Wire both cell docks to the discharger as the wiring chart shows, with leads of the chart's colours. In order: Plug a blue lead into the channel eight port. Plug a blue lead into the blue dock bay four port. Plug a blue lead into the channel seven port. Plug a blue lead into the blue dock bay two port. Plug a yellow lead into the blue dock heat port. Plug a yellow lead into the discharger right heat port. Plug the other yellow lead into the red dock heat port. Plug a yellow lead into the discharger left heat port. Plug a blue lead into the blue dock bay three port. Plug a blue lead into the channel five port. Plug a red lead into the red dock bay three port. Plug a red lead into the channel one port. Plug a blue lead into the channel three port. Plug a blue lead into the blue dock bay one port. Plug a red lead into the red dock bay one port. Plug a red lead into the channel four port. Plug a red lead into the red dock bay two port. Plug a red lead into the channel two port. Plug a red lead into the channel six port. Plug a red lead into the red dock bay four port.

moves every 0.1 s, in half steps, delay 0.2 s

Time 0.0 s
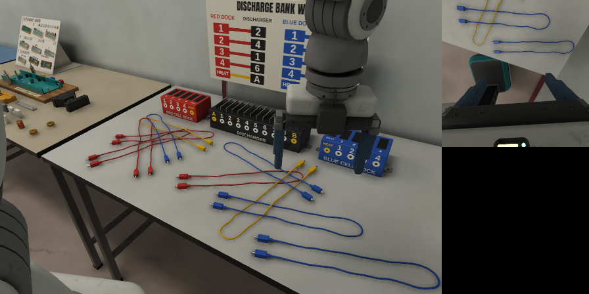C534 R534574341500600500599500485110e470459303

hold
B503500503
B510500510
B519500521
B528501534
B537501547
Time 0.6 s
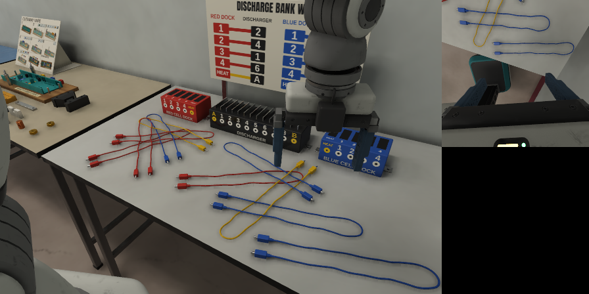C534 R533574346500600500599500486110e470459307

R499500502 B544502557
B549503565
R498500503 B552503571
R499500502 B552504573
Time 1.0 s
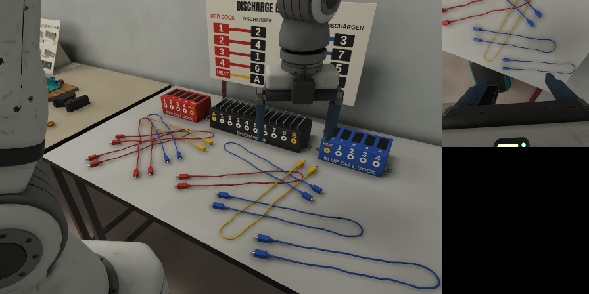C534 R527574372500600500600500496110e468459327

B549505574
B545506568
B539507557
B532509541
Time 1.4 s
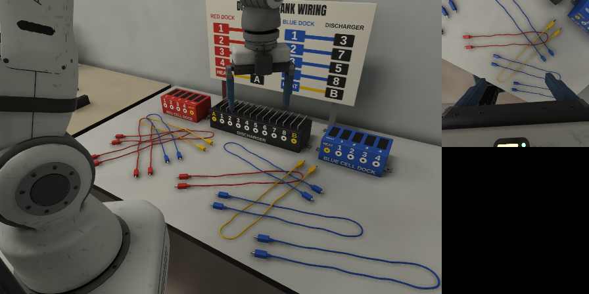C534 R513574406500600500599500512110e462459351

B522510525
R502500497 B512510507
R504498493
R503498495
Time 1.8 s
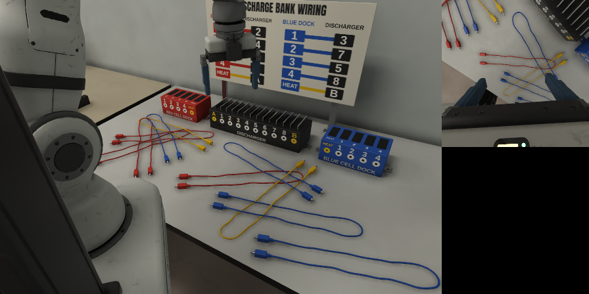C534 R502575423500600500597500522110e458459363

hold
hold
hold
hold
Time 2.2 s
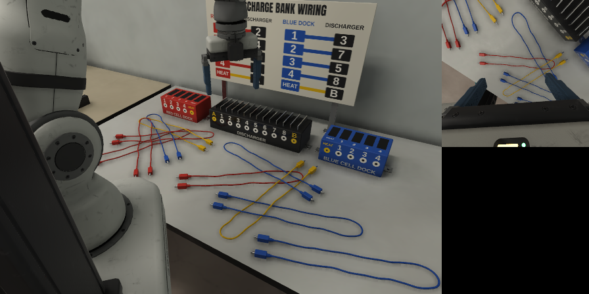C534 R503575422500600500598500522110e458459363

hold
hold
R503502499500500500460 B500500500
R516512493500506500460
R532524486500516500460
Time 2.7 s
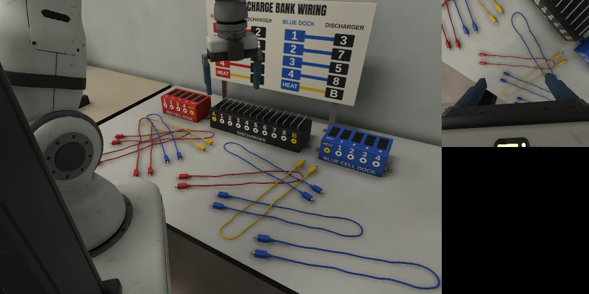C534 R504575422500600500598500521108e458459363

R553540478500544500460
R566552472500572500460
R574558467500594500460
R575556468500604500460
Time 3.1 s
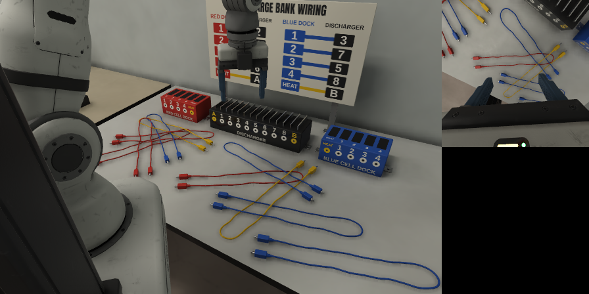C534 R513582418500600500600500493076e465462366

R574554470498608499460
R572556469498608499468
R572558469498608499500
R572556469501608498500
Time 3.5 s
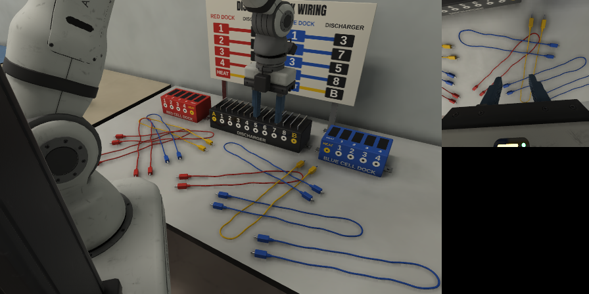C534 R529595411500600500562500421036e478468370

R572556469501608498500
R572556469500608500500
R572556469498608499500
R571558471498608499500
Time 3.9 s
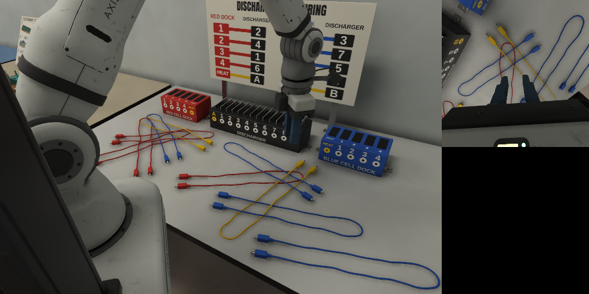C534 R542605405499600500500500400026e491476371

R566564472499600497500
R557570476501588498500
R538564483501558498500
R520550491500528500500
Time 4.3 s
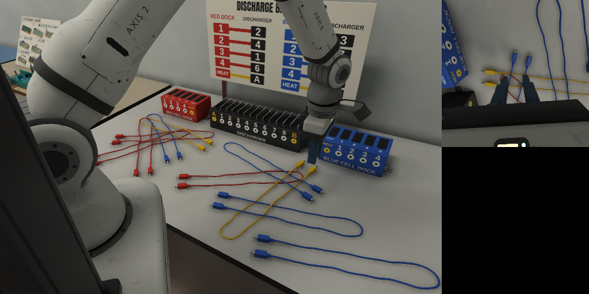C534 R556618400500600500436500424026e503487371

R505526499
hold
hold
hold
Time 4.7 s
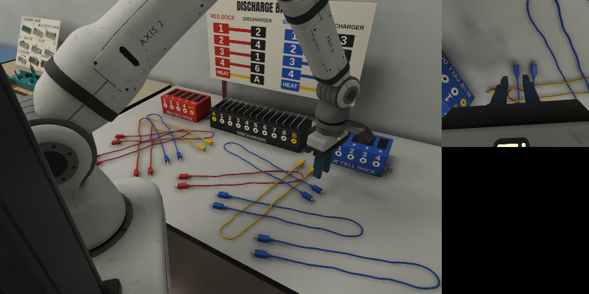C534 R558625399499600500426500432026e507492372

R500500500
R500502500
R498516499500502500500
R496532500
R494548499
R496556500
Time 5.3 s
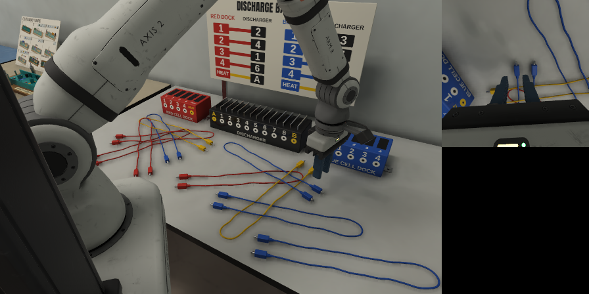C534 R558628398500600500426500433026e509494373

R498550499501502498500
R500536500
R500518500
hold
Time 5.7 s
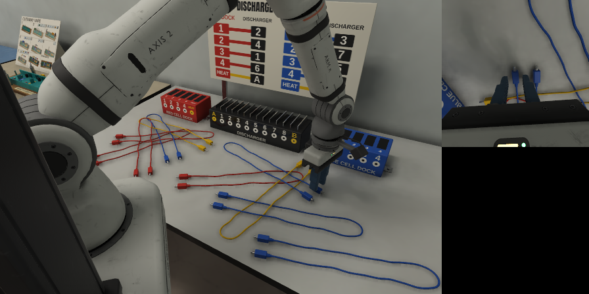C534 R557637398500600500425500433026e512500375

R500500500
R500498500500500500474
hold
R500500500
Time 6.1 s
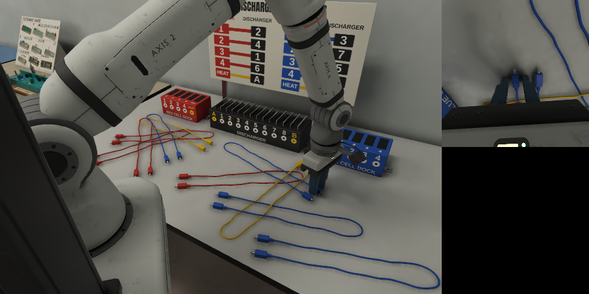C534 R557639398500600500425500433026e512501375

hold
hold
hold
hold
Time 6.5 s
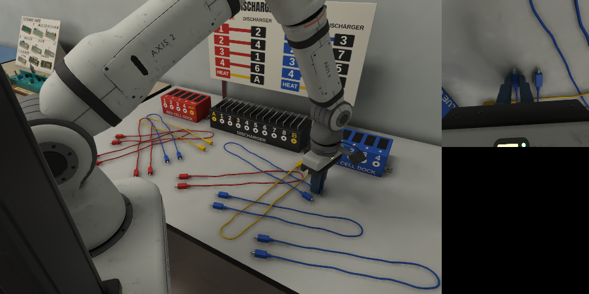C534 R557639398500600500425500433012e512501375

hold
R497480505
R495458511500494500500
R489436522500472500500
R481428531499444502500
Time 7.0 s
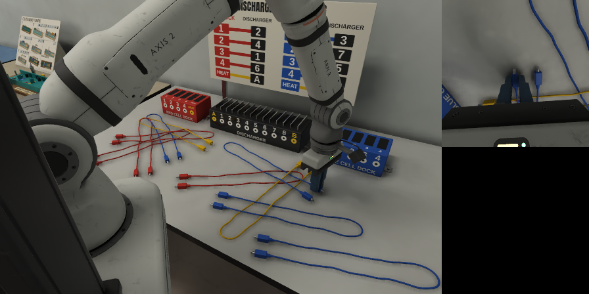C534 R557633400500600500428500431012e511498375

R473436544500418500500
R467452555500402500500
R460474562500396500500
R457490567499394502500
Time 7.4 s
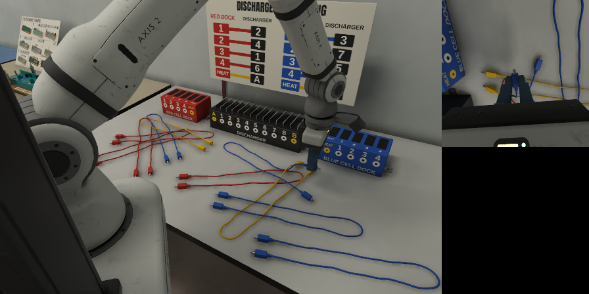C534 R552622407500600500469500405012e503490377

R455500571499394502500
R458502573502394501500
R464502574502394501500
R471504576502400501500
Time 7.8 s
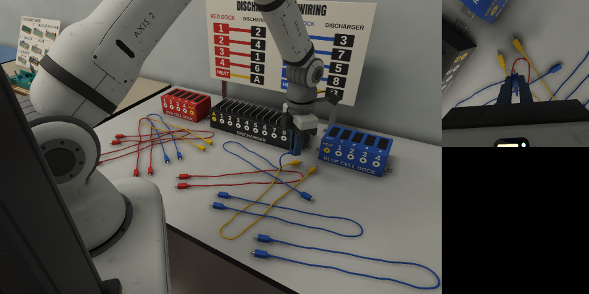C534 R543621422500600500542500409012e497490384

R477512580500426500500
R486520578500458500500
R495530558500482500500
R504530533
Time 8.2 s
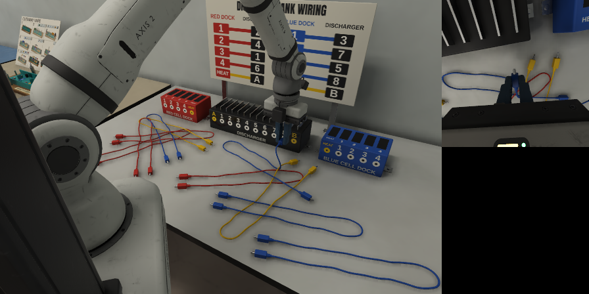C534 R538624439500600499583500444012e494495393

R504520512
hold
hold
hold
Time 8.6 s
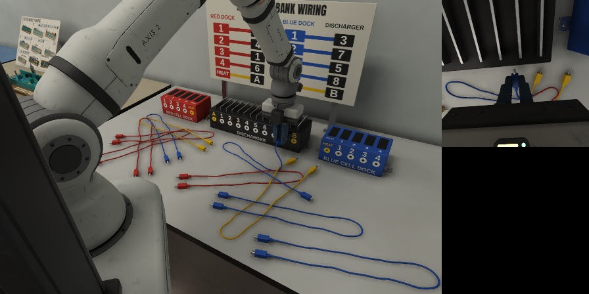C534 R539628442500600500584500445012e495500397

hold
hold
R502508504500498500500
R504516509
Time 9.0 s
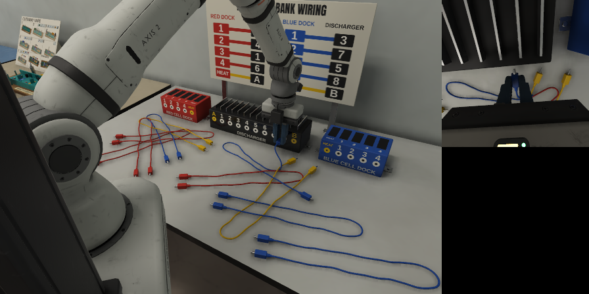C534 R539628442500600500584500445012e495500396

R506514513
R506504513
R507498511
R509500512
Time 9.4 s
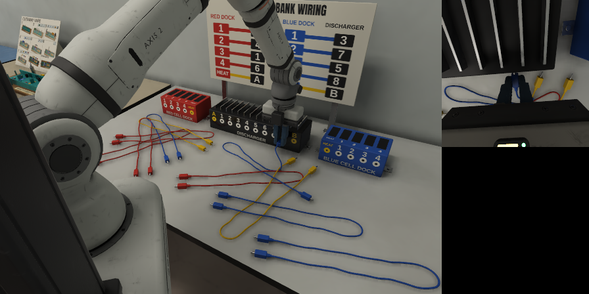C534 R540630444500600500584500446012e496503398

R510500515
R511500516
R512502519
R512502519
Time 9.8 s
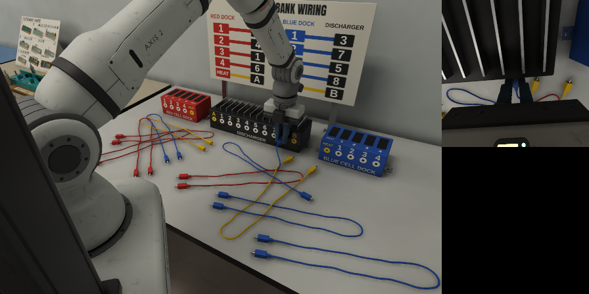C534 R541630446499600499584500446012e497504399

hold
hold
R504502505
R498502499
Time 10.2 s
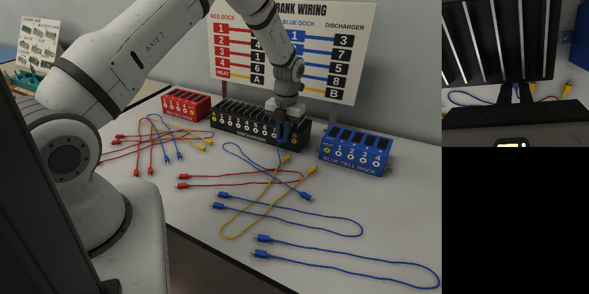C534 R542630447499600499584500446012e497505400

hold
hold
R499500497
hold
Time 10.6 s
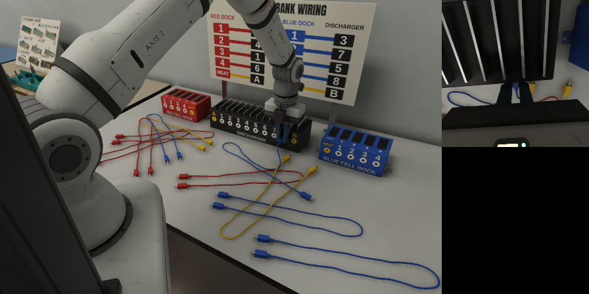C534 R542630447500600500584500446012e496504399

R499500497500500500514
hold
hold
R498500499
R498496499
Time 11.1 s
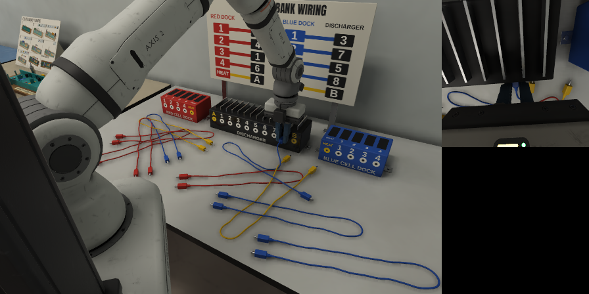C534 R542630446500600500584500446021e496504399

R498480496
R496464491
R498452473500506500500
R502454454500516500500
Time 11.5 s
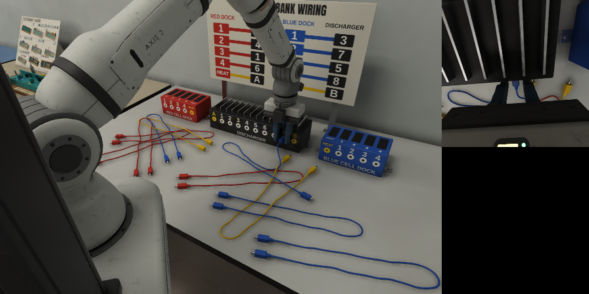C534 R541628446500600500584500446026e495501398

R508472432500546500500
R512494418499576502500
R515508413499596502500
R517510414500602500500
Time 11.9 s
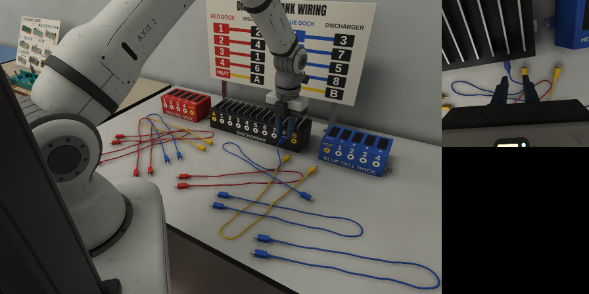C534 R542621436501600500571500429026e496493390

R515510413500602500500
R513510412500602500500
R515510413498604499500
R515510413498602499500
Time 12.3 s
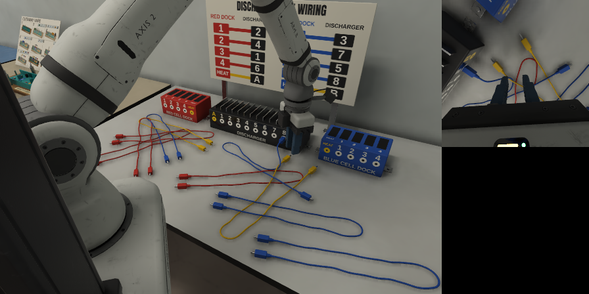C534 R545622418500600500507500400026e499490381

R515510413500598500500
R515508418500590500500
R513506433500562500500
R508506451497532501500
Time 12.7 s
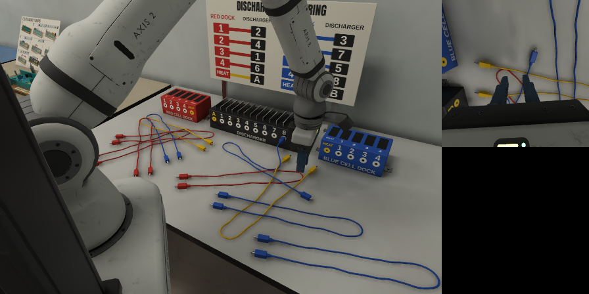C534 R548625400500600501441501419026e503488373

R505504473
hold
hold
hold
